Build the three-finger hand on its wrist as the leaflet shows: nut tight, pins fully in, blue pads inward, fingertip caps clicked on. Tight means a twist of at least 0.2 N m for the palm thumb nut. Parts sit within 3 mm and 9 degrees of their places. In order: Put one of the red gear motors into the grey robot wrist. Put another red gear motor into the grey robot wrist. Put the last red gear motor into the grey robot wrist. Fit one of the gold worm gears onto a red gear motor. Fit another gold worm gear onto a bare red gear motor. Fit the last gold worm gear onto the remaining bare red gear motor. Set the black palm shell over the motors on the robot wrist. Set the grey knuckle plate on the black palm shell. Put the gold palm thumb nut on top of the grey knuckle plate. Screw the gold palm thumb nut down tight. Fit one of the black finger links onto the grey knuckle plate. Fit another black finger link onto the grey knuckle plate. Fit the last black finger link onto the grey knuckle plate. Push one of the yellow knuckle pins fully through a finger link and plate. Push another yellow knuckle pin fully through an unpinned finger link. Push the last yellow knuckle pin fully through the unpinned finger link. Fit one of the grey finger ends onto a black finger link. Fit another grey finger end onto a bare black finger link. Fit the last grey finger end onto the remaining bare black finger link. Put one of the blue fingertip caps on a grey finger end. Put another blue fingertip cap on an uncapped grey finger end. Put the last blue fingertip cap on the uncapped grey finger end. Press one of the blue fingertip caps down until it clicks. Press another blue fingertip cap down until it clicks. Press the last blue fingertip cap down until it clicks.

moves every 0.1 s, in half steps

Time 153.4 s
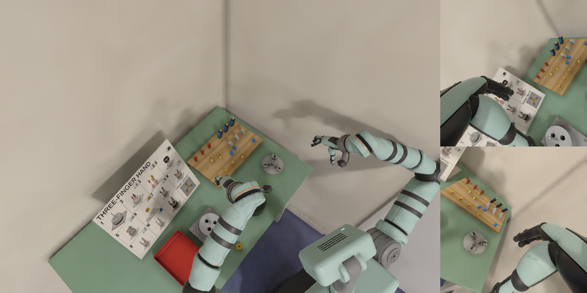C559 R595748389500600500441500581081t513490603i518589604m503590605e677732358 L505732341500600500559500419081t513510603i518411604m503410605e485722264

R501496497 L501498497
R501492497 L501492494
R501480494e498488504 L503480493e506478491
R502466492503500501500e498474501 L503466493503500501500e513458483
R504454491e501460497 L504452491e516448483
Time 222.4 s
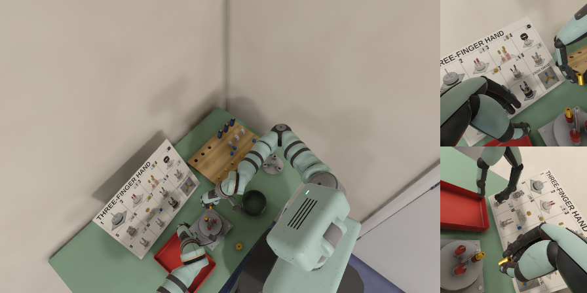C559 R487785347500600501400500494003t513531604i520548606m505545605e558747408 L470783324520591536577508437024t513479604i518442605m504442605e446731228

R493518417499494498500
R495534435
R499538461t499506499
R501536483t499505499m500497499
R502528496i500497499
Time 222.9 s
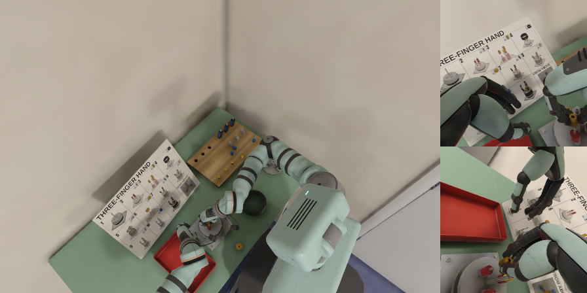C559 R486794335501600501400501492004t513530605i520548606m505545606e548756400 L470783324520591536577508437024t513479604i518442605m504442605e446731228

R504518500t499506498
R503508501
R502502499
R502500499
hold
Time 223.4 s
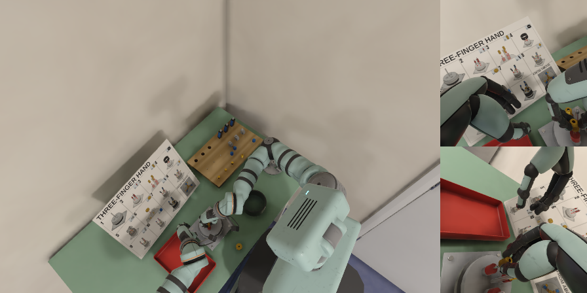C559 R486797335500600501400500492004t512530605i520548605m505546606e549758400 L470783324520591536577508437024t513479604i518442605m504442605e446731228

hold
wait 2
R503500501500500504500
R503502501501500506500
R503504501
R502504499499500503500t501506498
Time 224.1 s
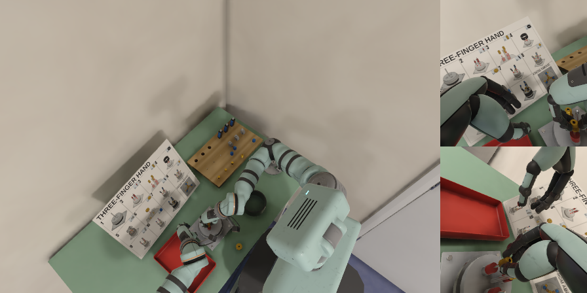C559 R486798335498600501400498492004t512530605i520548605m505546606e550759400 L470783324520591536577508437024t513479604i518442605m504442605e446731228

R500502500
R503502501501500502500
R503502501
R502502499
hold
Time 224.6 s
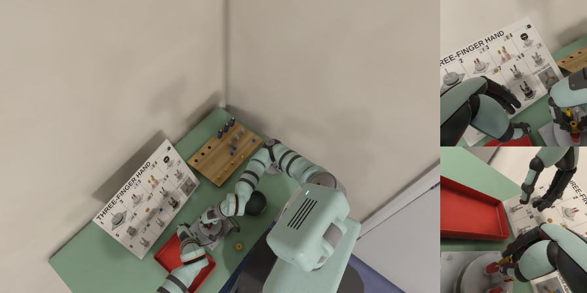C559 R486799335496600501400497492004t513530605i520548605m505546606e551760399 L470783324520591536577508437024t513479604i518442605m504442605e446731228

R502500499
hold
hold
hold
R502500499
R502506499
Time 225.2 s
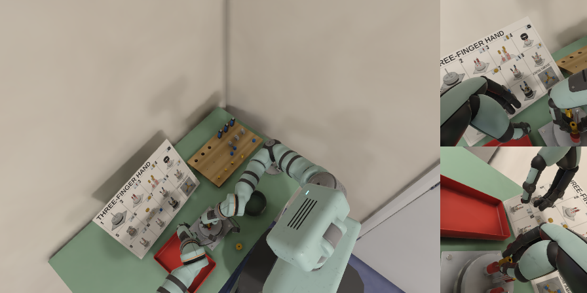C559 R485800335496600501400497492004t513530605i520548605m505546606e551761399 L470783324520591536577508437024t513479604i518442605m504442605e446731228

R502508499
R503510501
R503508501
R502504499
R503502498
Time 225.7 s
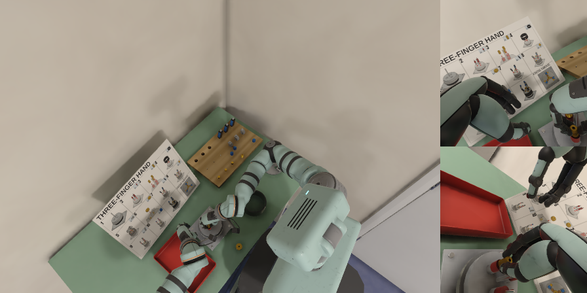C559 R486803335496600501400497492004t513530605i520548605m505546606e552762399 L470783324520591536577508437024t513479604i518442605m504442605e446731228

Rt500504499m500497499
R502498499t500501500i500499500m500499500
Rt500499500i500501500m500501500
Rt500499500i500502500m500502500
Rt500498500i500502500m500502500
Rt500498500i500503500m500503500
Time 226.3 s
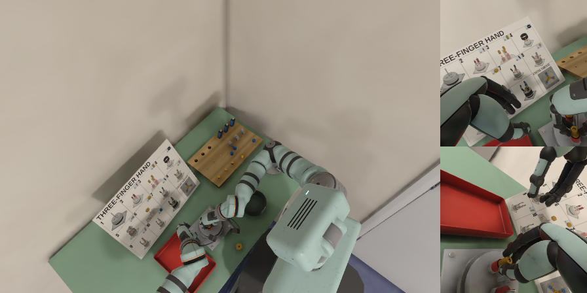C559 R486803335496600501400497492008t513528605i521550606m506548606e552763399 L470783324520591536577508437024t513479604i518442605m504442605e446731228

Rt500495500i500505500m500507500
Ri500505500m500508500
Rm500506500
Rm500503499
hold
hold
Ri499500500
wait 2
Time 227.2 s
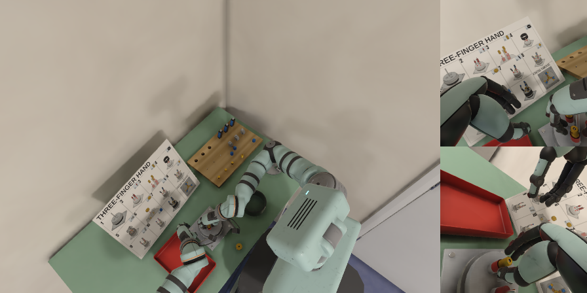C559 R486803335496600501400497492020t513523605i520556606m506556605e552763399 L470783324520591536577508437024t513479604i518442605m504442605e446731228

R502492499 L503498501501502502500
R502484499 L503498501503504505500
R503476501e490480506 L504498500505506508500
R503468501e489474509 L504500500506508513500
R504460507 L504502500508510516500
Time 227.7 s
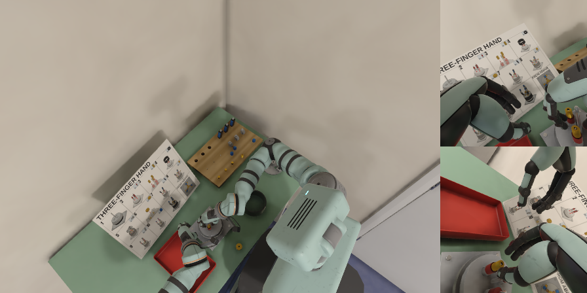C559 R486797335496600501400496492020t513523605i520556606m506556605e550759400 L470784324514591538573517433024t513479604i518442605m504442605e447733227

R508452516t500498500i500502500m500501500 L506502501510514520500e504514491
R517452539 L506502501514516522500
R529458562 L506502501516518523500
R535472579499498498500 L507502500516518523500
R538486592 L507502500516514518500
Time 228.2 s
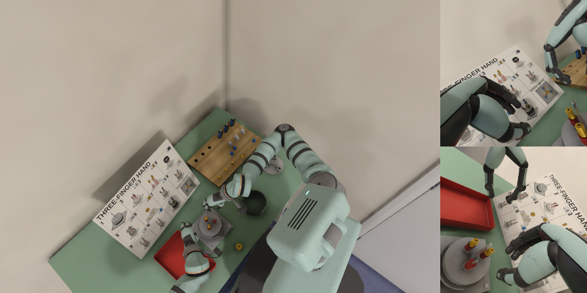C559 R492788351497600501400497491023t513521605i520557606m506557605e562748409 L471785325503587549556540427024t513479604i518442605m504442605e448739223

R541498597 L506502501513512513500
R540504595 L503502501509508511500
R539510593501500497500 L503502501507504507500
R540514595 L502500499505504504500
R539518593 Le498496501
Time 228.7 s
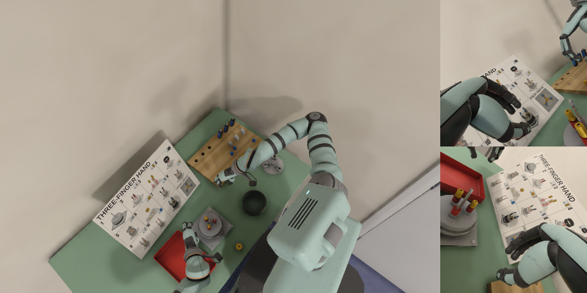C559 R503790378498600501400498490023t513521605i520557606m506557605e589737415 L471786326500583555548549427024t513479604i518442605m504442605e450743220

R538522592
R538524592499500498500
R541524592
R540528591 L502498499
R539530589502498499500
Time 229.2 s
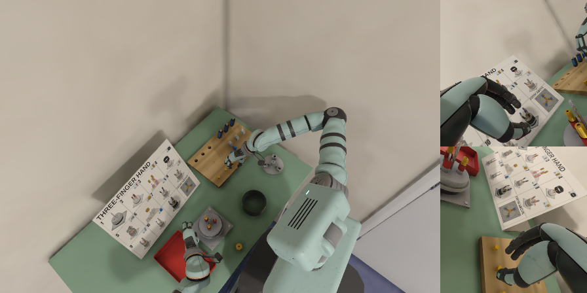C559 R514799404499600500400499490023t513521605i520557606m506557605e604727413 L471786326500583555548549427024t513479604i518442605m504442605e450742220

R538532587
R537534586
R534536578
R528536565
R520532547502500499500
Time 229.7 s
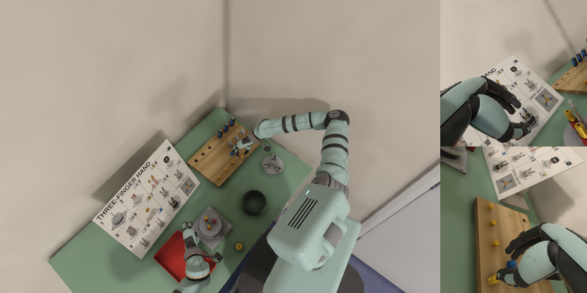C559 R523809425499600500401499490023t513521605i520557606m506557605e608730412 L471786326500583555548548427024t513479604i518442605m504442605e450743220

R513528529
R507522512
R503516501
R501508497
R501502497
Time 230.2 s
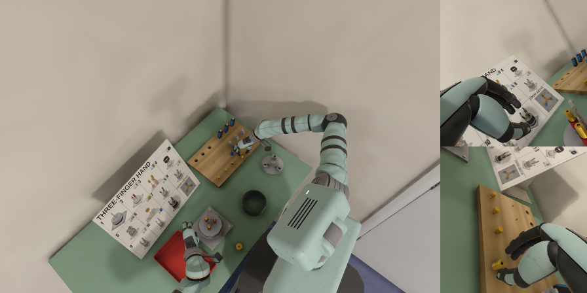C559 R524815428499600500401499490023t513521605i520557606m506557605e607735412 L471786326500583555548548427024t513479604i518442605m504442605e450743220

hold
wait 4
R500496496
hold
hold
hold
